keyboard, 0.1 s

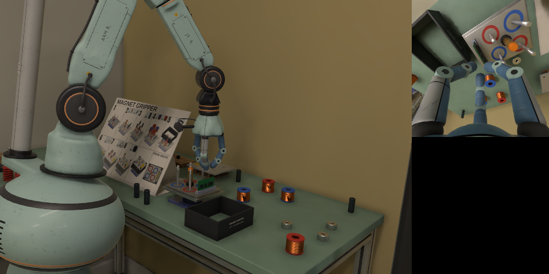R 20 331 1133, 2 100 1, 22 -1 97, 15, tips 0 -15 147, 13 8 146, -13 7 146. Base. Camera 472, 1 22 98, 100 -5 0

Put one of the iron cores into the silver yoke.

B 0 -1 0.0
